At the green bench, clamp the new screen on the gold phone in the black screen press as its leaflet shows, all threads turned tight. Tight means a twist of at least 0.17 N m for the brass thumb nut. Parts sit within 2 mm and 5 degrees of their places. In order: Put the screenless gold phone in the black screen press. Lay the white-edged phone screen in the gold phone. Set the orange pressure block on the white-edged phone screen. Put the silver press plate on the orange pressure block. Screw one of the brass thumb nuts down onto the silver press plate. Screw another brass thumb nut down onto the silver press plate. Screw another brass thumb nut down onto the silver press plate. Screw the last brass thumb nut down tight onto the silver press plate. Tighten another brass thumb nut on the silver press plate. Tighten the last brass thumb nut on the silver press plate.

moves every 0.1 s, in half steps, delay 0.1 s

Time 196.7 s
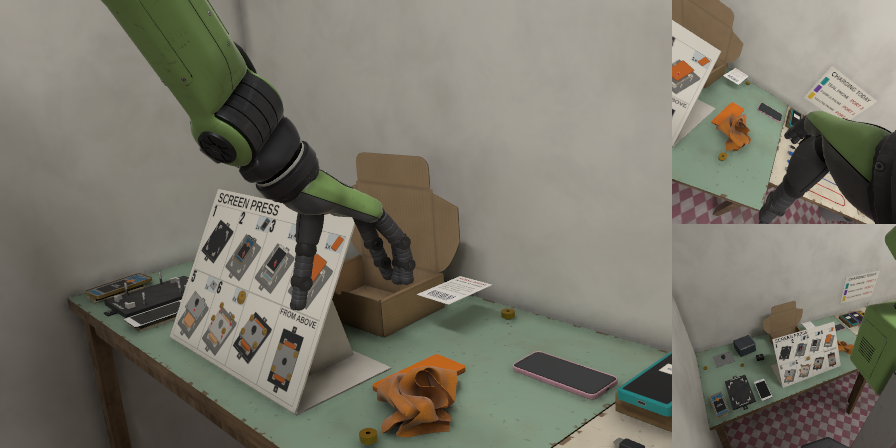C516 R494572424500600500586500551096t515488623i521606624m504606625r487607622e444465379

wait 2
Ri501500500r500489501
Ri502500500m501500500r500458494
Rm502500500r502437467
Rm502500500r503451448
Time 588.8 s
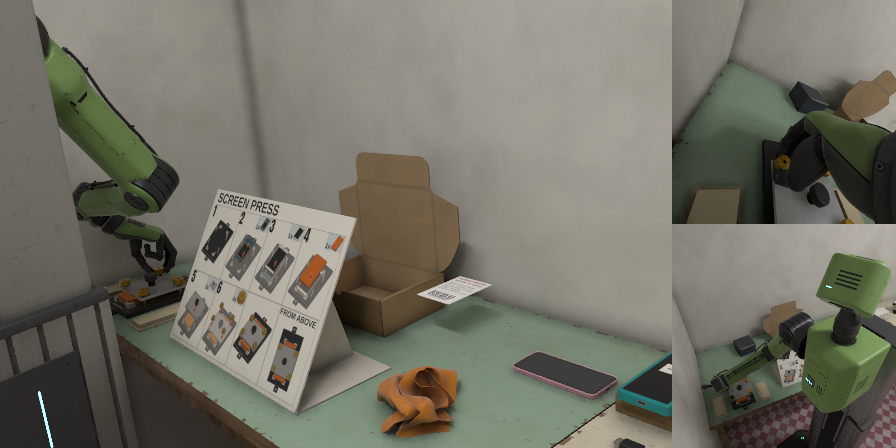C516 R382626632509599505597490522021t515531624i524565625m507568626r490543556e403566572

R502498499498492501500t500499500m500501500
R505498498497452503500m500499500
R507498495493410505500m500498500
R507498495493388505500t500498500r500499502
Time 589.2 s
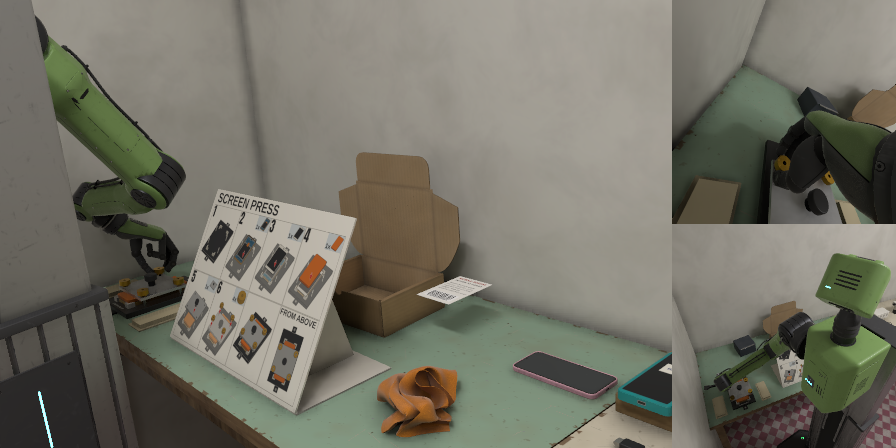C516 R382626632507600505590492542023t515529624i524566625m507569626r490543556e407564571

R503500497495382504500
R502502499495380502500t500499500r500499502
R500500500495380502500
R498500501490382502500r500499503
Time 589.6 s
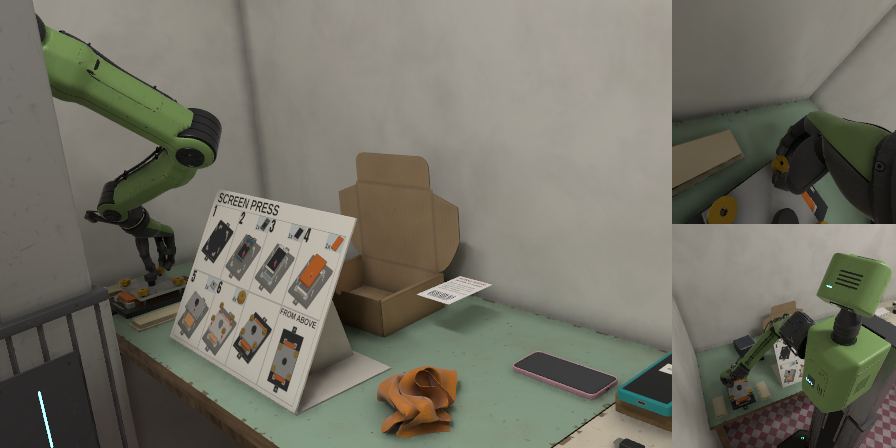C516 R383626632502600504530496595025t515528624i524566625m507567626r490542558e428546569

R496500502488380499500t500503501i500498501m500495500r500498508
R496502502493380499500t501504499i499499500m500497499r500499507
R498500501496396502500t502515496i499493498m499492497r500500502
R500500500498474501500t502520493i498491497m499491496r500500497
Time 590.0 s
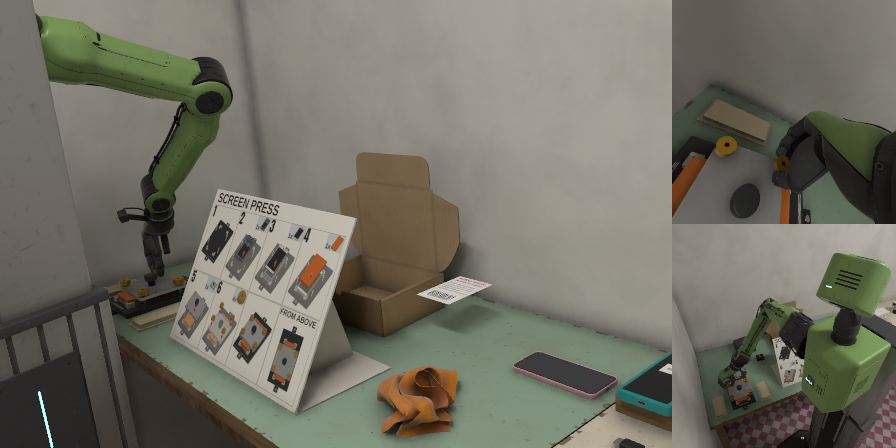C516 R383627632501600499450502587020t515529624i524565625m506564625r490540565e434524582

R500498500500560500500i499492498m500491497r500500497
R499496498505608502500t500519494i499492498r500500497
R501496497510618502500r500500497
R499498498512618501500t500517495i499493498
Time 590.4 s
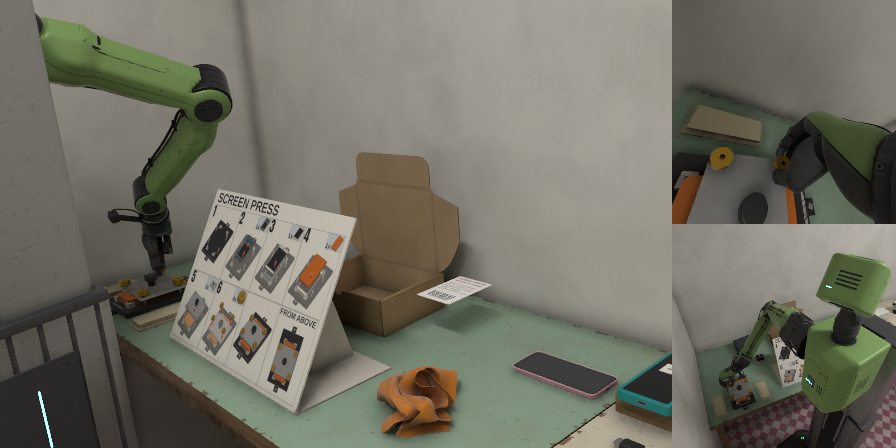C516 R383626631500600500487500599017t516532624i524563625m506564625r490540561e434528579

R498498501508618499500t500514496i499494498m499492497r500501497
R498498501505618496500t500512496i499495498m499494497
R500498500505618496500t501510497i499496499m500495498r500501498
R500498500506616493500t501508498i499497499r500501498
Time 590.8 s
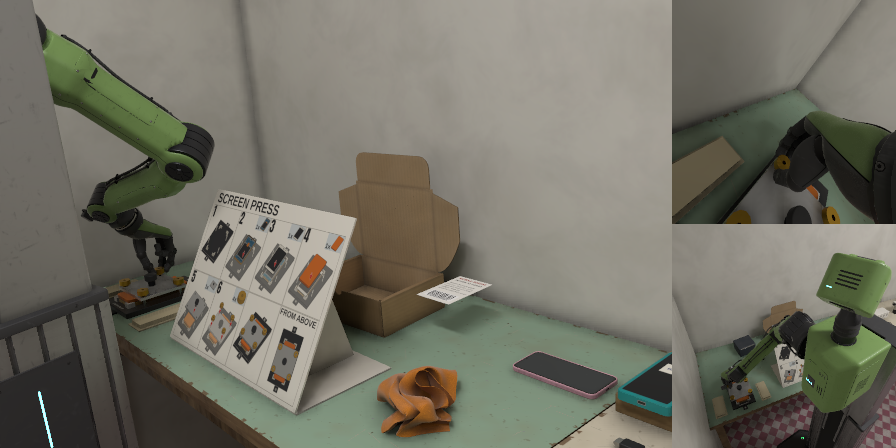C516 R382627631503600505566495575017t514532624i524564625m506565625r490541558e423552568

R500496500506600493500t501505499i499497499m500495498r500501499
R502496499501524497500t500502499i500499499m499498499r500500501
R506496499496440502500t500499500i500499500m499500500
R510496498495392502500t500497500i500501500m500501500r500499501
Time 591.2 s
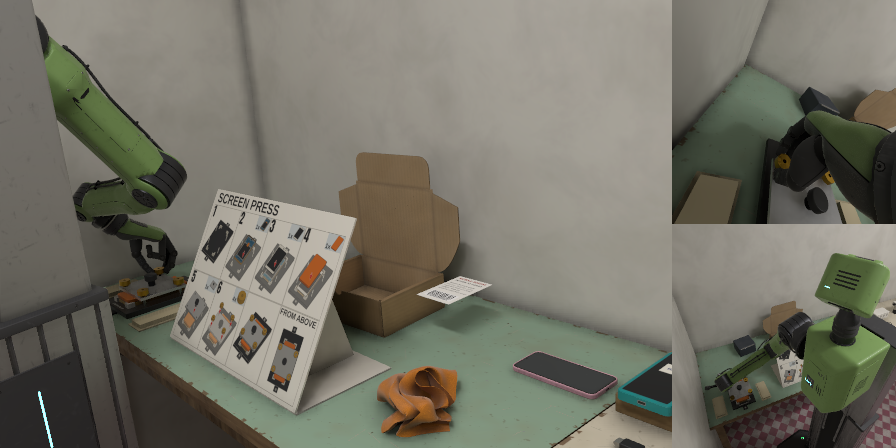C516 R382627632506600505590492542019t515532623i524565625m506567626r490542557e407564570

R507498497496382502500t499498500
R504502500496380502500
R503502501494378501500
R500500500491380500500i500499500
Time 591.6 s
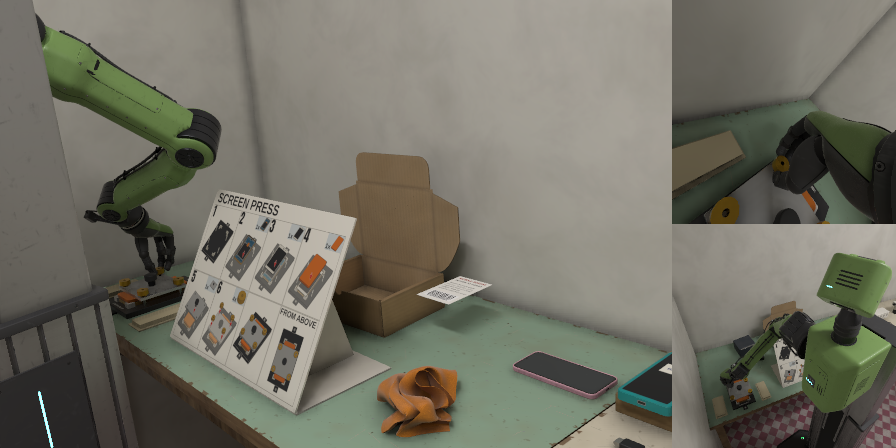C516 R383626632501600504531496595024t514529624i524566625m506568626r490541558e428547569

R500500500488380499500t501499500i499496500m500495499r500499508
R501502502491380500500t501506499i499497499m500496498
R503502501498394501500t502516496i499494498m500492497r500500503
R501500502500474500500t503526491i499490496m500489495r500500497
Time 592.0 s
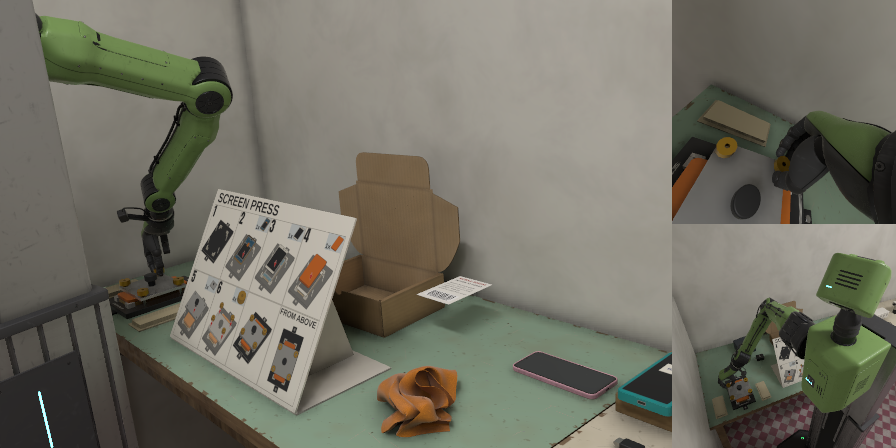C516 R382627632501600499450502587019t515530624i523563625m506564624r490540565e434524582

R500498500500560500500t502525491i499490497m500489496r500500497
R501496497503606501500r500500497
R502498499510618502500t501522492r500500497
R500498500511620500500t501519493i498492497m499490496
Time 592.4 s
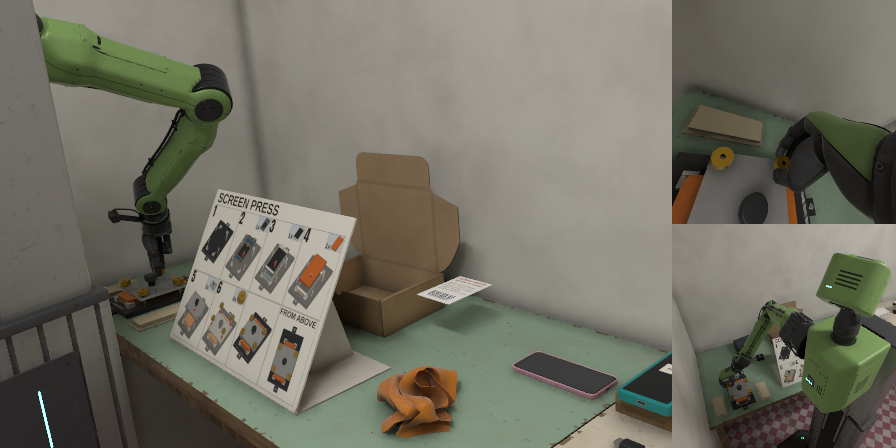C516 R383626631500600500487500599016t515532624i524563625m506564625r490540560e434527579

R500498500508618499500t501516495i498493498m499492497r500501497
R500498500505618498500t501514496i498494499m500493498
R500498500505618496500t501512496i499495498
R500498500504618494500t500510497i499495498m500494497r500501499
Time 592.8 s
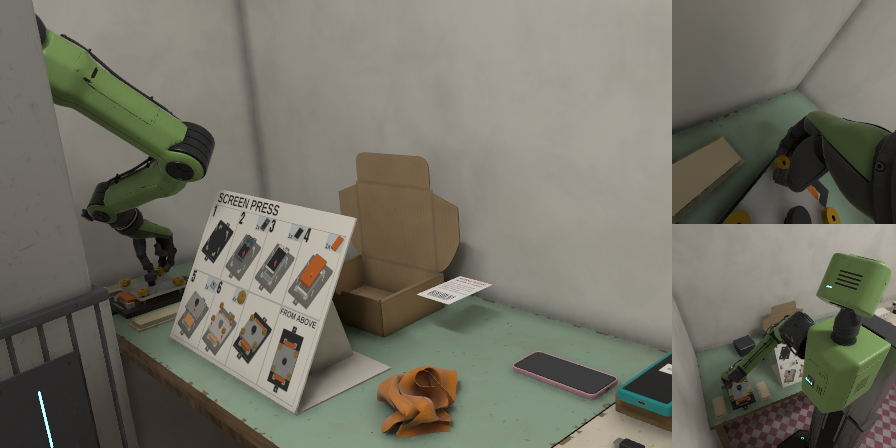C516 R382627632502600505566495575017t515532624i523564625m506565626r490541557e424552568

R500498500505610491500t500508498i499496499m500495498
R499498498506570493500i499495499m500493497r500501499
R501498497503528497500t501510497i499492498m500491496r500501499
Rm499489496
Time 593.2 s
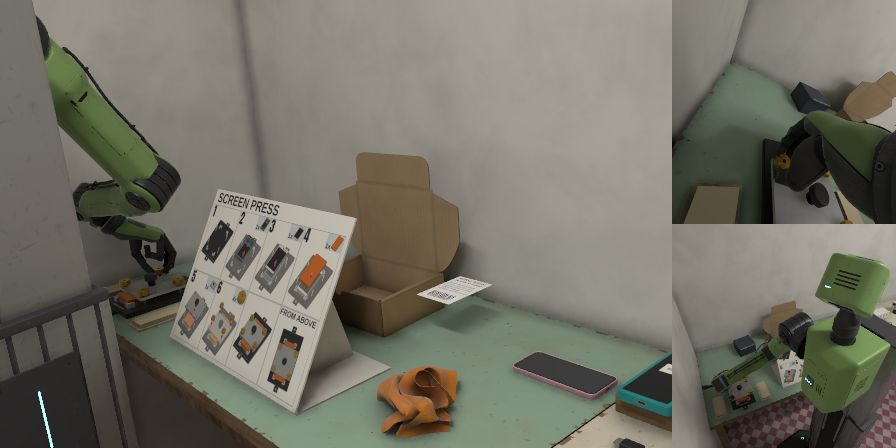C516 R382627632509599505597490523018t515534623i524565625m507567626r490542556e404565572

Rt501508497m499490496
R504498498499490498500t500506498i499494498m500493497
R505498498496452502500t500502499i499498499m501498499
R508498499493410505500t499500500i500501500m501502500
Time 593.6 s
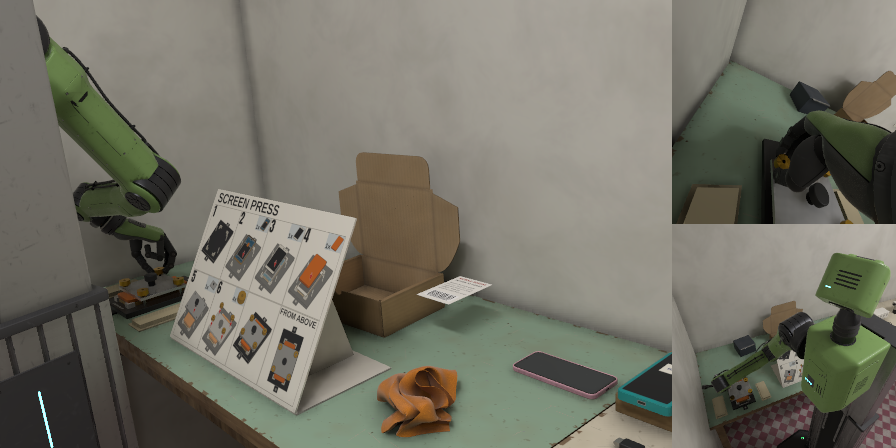C516 R382627632509600505596491526018t516533623i524565625m506566625r490543556e404566572

R508498499493386505500t500499500i500503500m500503500
R506498499495380502500t499499500
R504500498496380502500i500501500m500501500
R503500501495380502500
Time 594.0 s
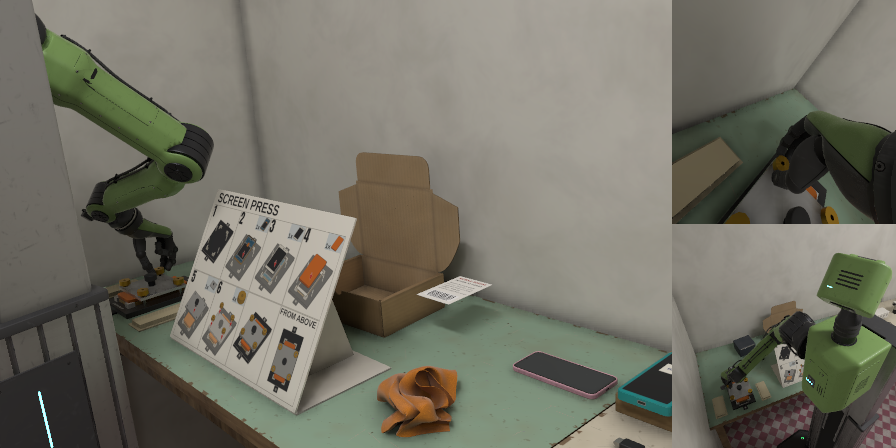C516 R383626632502600505550495587024t516529624i524567625m506568625r490543556e423553568

R502500499491380500500t499502499m500499500
R500502500488380499500t499499500i500497500m500496500r500497511
R499504503493380499500t500498501i500496500m500495500
R503502501498394501500t500501500i499500500m500499499r500499508
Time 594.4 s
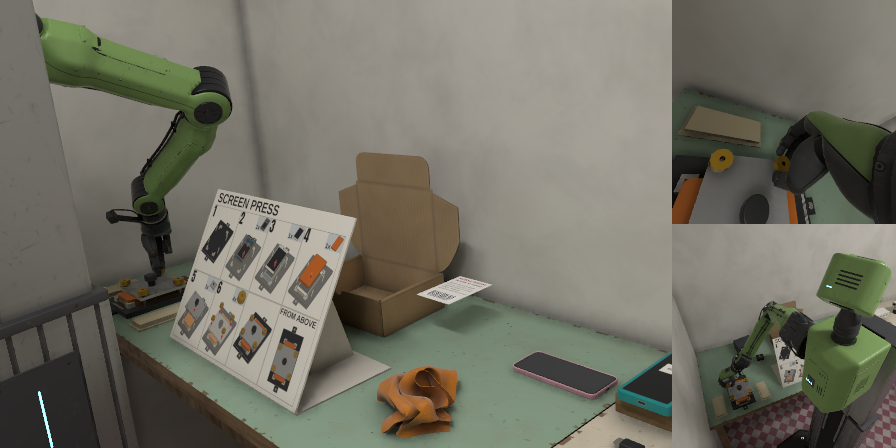C516 R382627632501600499469501595023t515528624i524565625m507566625r490540562e434529578

R503500501498472501500t501514497i499495499m499495498r500501500
R502496499500560500500t502525492i498490497m499490496r500500497
R498496496503608501500t503527490i498487496m499488496r500500497
R499496498510618502500t504525491r500500497
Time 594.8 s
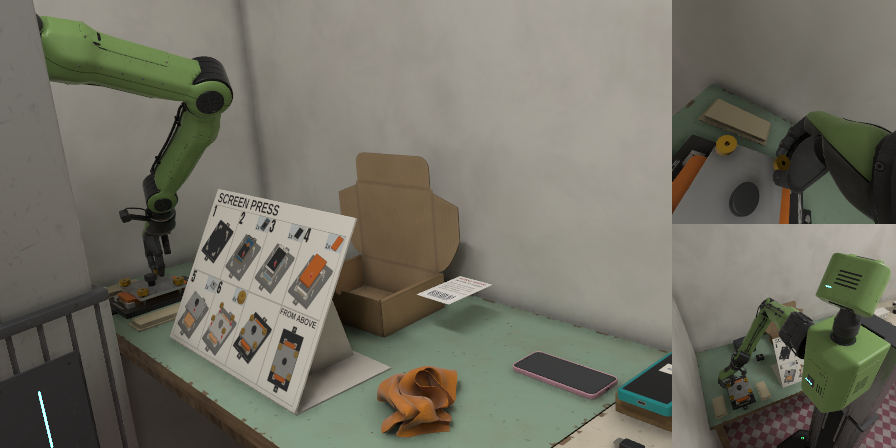C516 R383627632501600499467501594017t514531624i523563625m506563624r490540564e434524582

R499498498511618500500t503521492i499489496m500490496r500500497
R497498499508618499500t503518494i499491497m500492497r500500497
R498498501505618498500t502515496i499493498m500494498r500500497
R496496502505618496500t502512497i499494499m500495498r500501497
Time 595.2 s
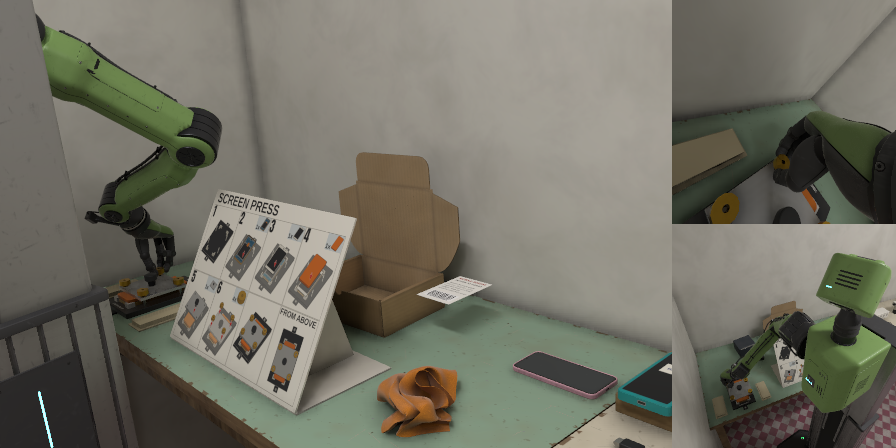C516 R383627631501600504548496588017t515532624i524564625m506563625r490540560e428546569

R498496501507618495500t502510497i499495498m500496498
R498498501506602493500t501506498i499496499m500497499
R500496500501526497500t501502499i500498499m500498499r500500501
R504496500496442502500t500499500i500500499m500499500r500499501
